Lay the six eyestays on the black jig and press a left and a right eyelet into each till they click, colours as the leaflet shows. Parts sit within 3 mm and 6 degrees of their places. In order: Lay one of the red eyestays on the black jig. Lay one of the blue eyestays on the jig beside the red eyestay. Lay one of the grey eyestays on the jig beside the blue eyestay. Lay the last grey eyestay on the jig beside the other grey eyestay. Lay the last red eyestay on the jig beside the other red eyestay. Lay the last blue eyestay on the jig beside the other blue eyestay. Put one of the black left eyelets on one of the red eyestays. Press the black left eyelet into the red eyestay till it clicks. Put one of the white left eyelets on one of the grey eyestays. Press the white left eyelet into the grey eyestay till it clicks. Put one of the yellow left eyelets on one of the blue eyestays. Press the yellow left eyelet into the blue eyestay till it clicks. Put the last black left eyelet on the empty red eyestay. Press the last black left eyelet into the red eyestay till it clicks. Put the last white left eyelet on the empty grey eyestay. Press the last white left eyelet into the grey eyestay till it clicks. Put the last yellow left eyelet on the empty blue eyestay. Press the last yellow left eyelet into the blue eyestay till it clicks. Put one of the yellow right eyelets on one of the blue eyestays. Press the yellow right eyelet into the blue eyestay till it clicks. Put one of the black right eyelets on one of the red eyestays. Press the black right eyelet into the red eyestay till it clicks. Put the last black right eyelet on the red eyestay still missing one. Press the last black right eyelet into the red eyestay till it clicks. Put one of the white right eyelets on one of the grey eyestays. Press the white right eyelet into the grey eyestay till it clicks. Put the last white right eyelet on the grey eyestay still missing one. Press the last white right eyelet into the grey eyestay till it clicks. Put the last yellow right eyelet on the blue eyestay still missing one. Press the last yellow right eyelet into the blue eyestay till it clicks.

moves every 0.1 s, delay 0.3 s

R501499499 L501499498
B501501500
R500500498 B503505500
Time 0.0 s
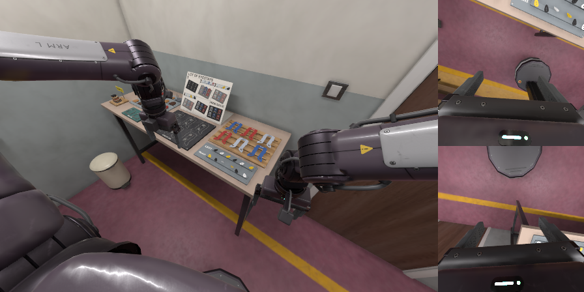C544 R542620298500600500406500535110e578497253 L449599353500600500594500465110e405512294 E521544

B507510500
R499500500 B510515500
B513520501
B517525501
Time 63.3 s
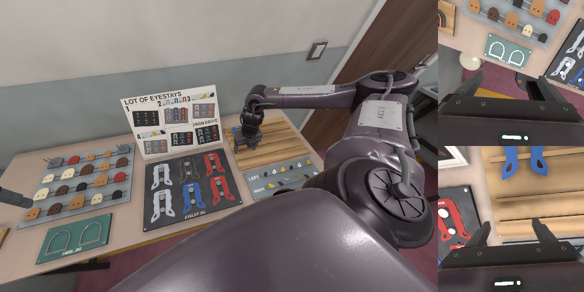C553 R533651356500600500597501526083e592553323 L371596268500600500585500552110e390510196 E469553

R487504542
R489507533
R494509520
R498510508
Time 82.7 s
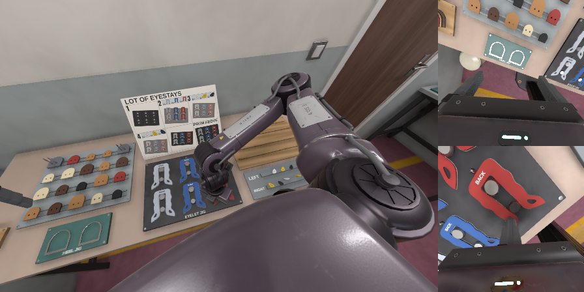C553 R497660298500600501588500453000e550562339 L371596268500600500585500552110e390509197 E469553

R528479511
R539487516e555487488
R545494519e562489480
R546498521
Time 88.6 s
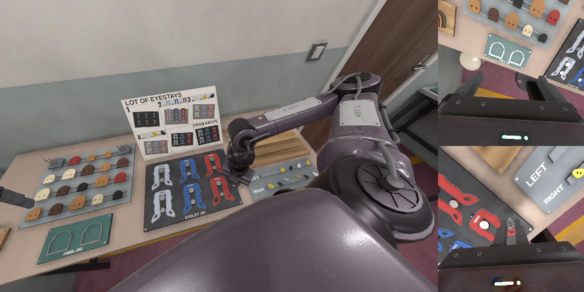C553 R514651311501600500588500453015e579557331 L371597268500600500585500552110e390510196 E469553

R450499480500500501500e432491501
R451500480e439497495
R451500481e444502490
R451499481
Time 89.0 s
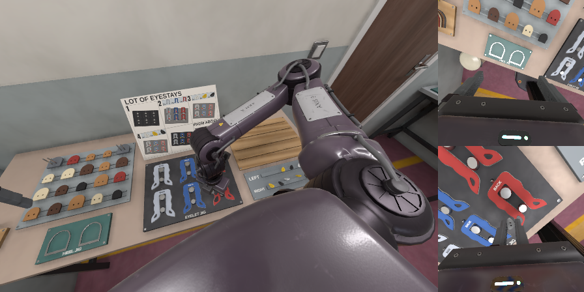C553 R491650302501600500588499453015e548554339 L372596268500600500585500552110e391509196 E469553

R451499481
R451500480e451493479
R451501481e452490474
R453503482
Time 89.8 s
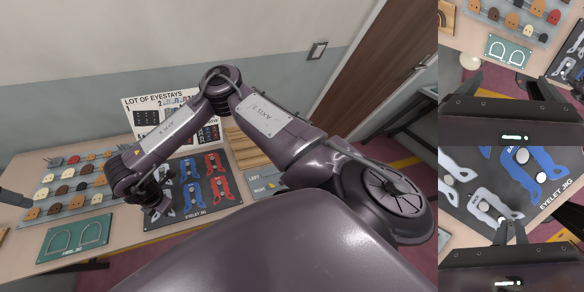C553 R447651285501600500588499453015e501552324 L372597268500600500585500552110e391509196 E469553

R499507499
hold
hold
hold
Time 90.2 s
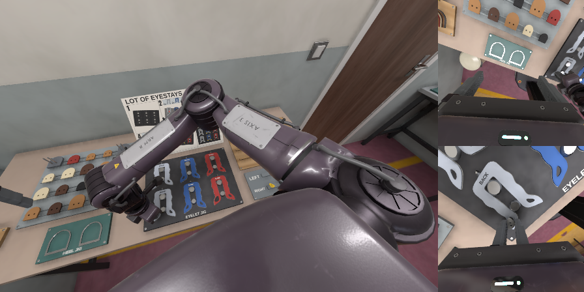C553 R438657282500600500588500453015e494557318 L372596268500600500585500552110e391509196 E469553

hold
hold
R503499500
R504499500
hold
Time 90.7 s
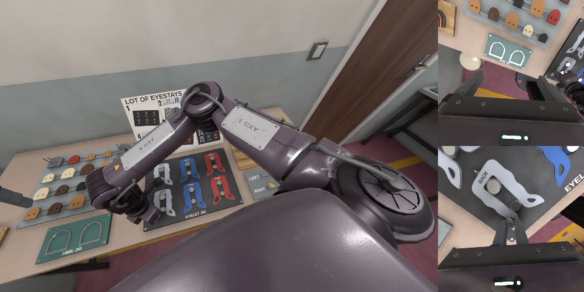C553 R437658282500600500588500453015e494557318 L372596268500600500585500552110e391509196 E469553

hold
hold
R501502499
R502504499
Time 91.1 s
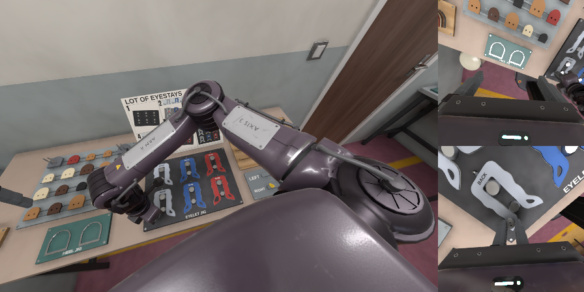C553 R438657282500600500588500453015e494557318 L372596268500600500585500552110e391509196 E469553

R502504500
R502504500
R501503500
R501502499
R502501499
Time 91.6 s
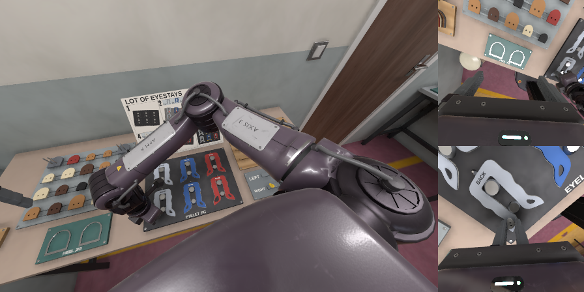C553 R438659282500600500588500453015e494558318 L372596268500600500585500552110e391509196 E469553

hold
hold
R502501499500500500510
R502501499500500500506
hold
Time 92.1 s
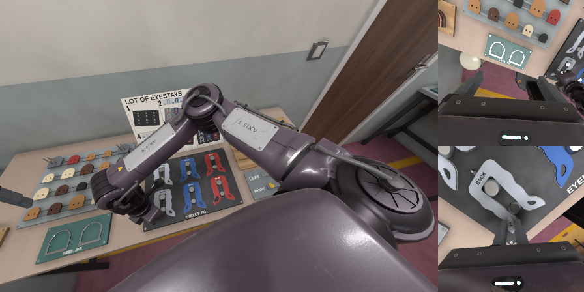C553 R438660282500600500588500453015e494558318 L372596268500600500585500552110e391509196 E469553

hold
R501498500
R501494500
R501493500500500500479
hold
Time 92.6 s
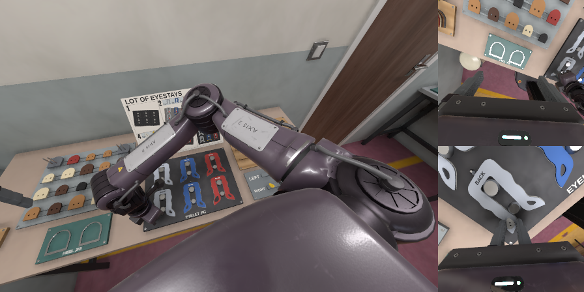C553 R438660282500600500588500453021e494559318 L372596268500600500585500552110e391509196 E469553

hold
hold
R502500499
R502502499
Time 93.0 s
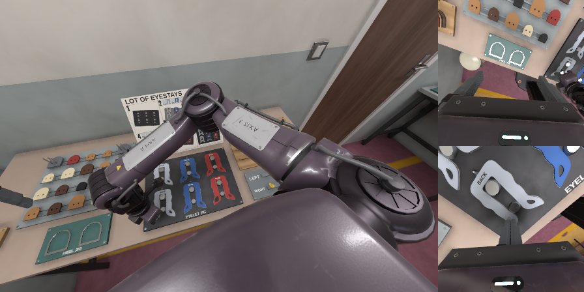C553 R438658282500600500588500453000e494558318 L372596268500600500585500552110e391509196 E469553

R501504500
R501506500
R502507500
R502509500
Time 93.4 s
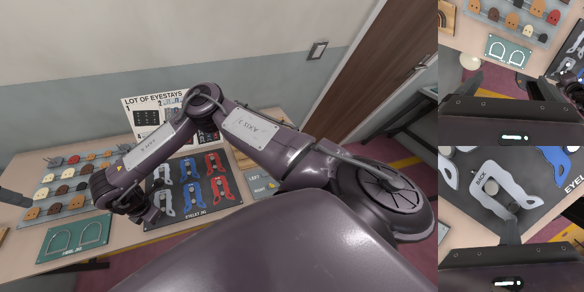C553 R438659282500600500588500453000e494558318 L372596268500600500585500552110e391509196 E469553

R502509500
R502509500
hold
hold
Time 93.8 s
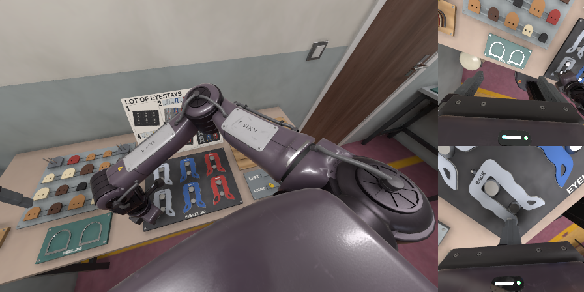C553 R437660282500600500588500453000e493559318 L372596268500600500585500552110e390509197 E469553

R502501500
R503493500500500500524
R511481503e507486508
R522474506
R537479512
R548488517
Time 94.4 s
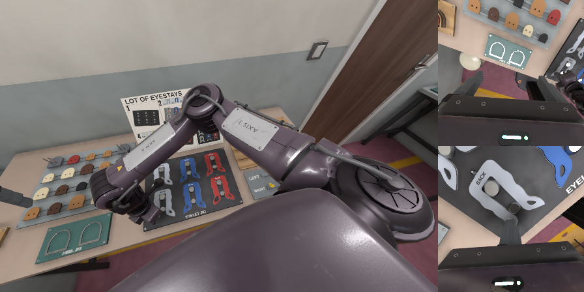C553 R438659282500600500588500453000e494558318 L372596268500600500585500552110e391509197 E469553

R551495519
R552499519e543494522
R552500518e544493518
R552500517e547496515
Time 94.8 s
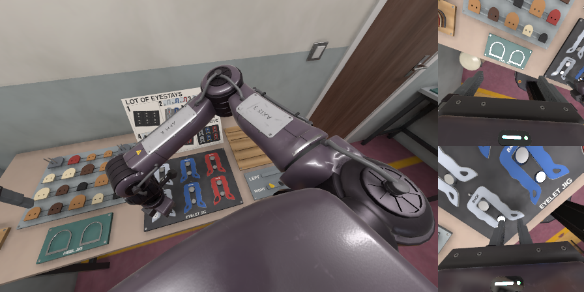C553 R452651287499600500588501453024e506552328 L372597268500600500585500552110e391509197 E469553

R552499517e550496512
R552500518e555496509
R553500519e558494504
R553500519500501499500
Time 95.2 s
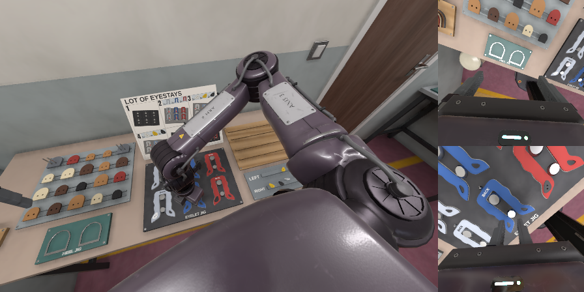C553 R475650295499600500588501453024e527549337 L372596268500600500585500552110e391509196 E469553

R552500519
R552500518
R552500517e572510476
R552500518e574515465
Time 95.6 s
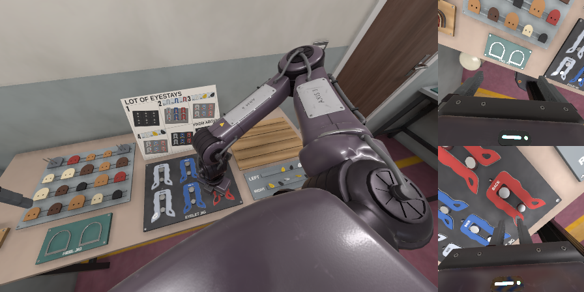C553 R498650304500600500588500452024e553547339 L372597268500600500585500552110e390509196 E469553

R552500518e570514455
R552500518e562515448
R552500518
R552500517
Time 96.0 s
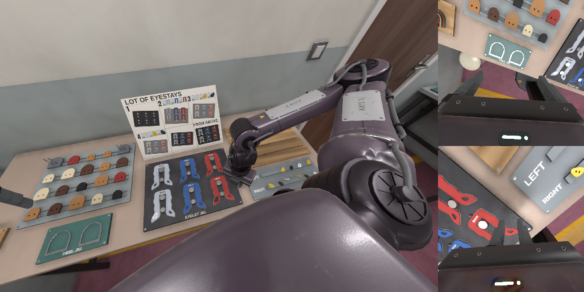C553 R521650312500600500588500452024e586551327 L372596268500600500585500552110e390509196 E469553

R551500517500500500500e531506448
R551500518e522500454
R552501518e514493464
R549502517
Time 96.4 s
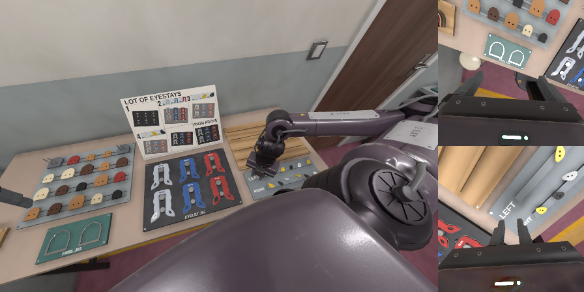C553 R543650321500600500588500452024e610558302 L371596268500600500585500552110e390509196 E469553

R542506515
R533510512
R521512507500501499500
R510511503
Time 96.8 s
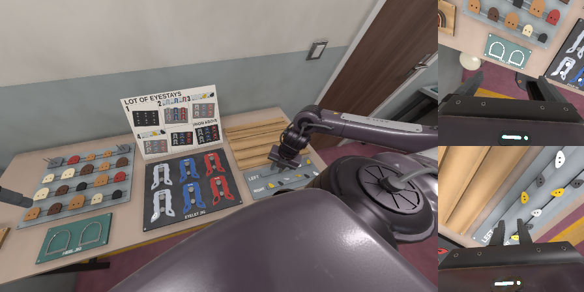C553 R566651329499600500588500452024e618556284 L371596268500600500585500552110e390509197 E469553

R503506500
R500501499501500500500
hold
R500499498
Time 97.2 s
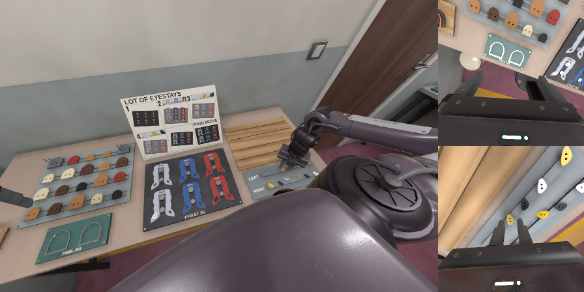C553 R576656333500600499587500451024e618555282 L371596268500600500585500552110e390509197 E469553

hold
hold
R499500499
R498500499
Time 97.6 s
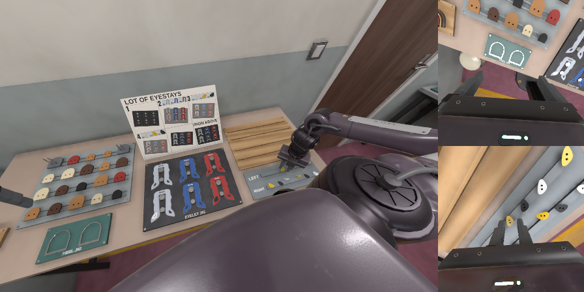C553 R576657333500600500587500451024e618555282 L371596268500600500585500552110e390509197 E469553

hold
hold
hold
R500503499500499500500
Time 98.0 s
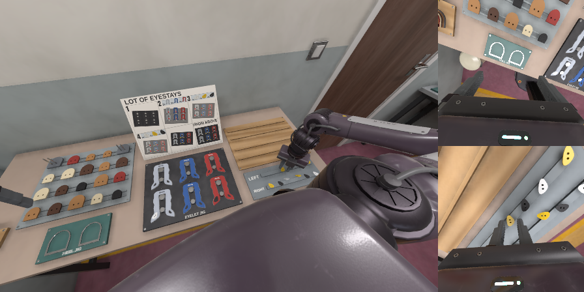C553 R576657333500600500587500451024e618555282 L371596268500600500585500552110e390509197 E469553

R500506499
R500506499500499500500
R500504499
R500502499
hold
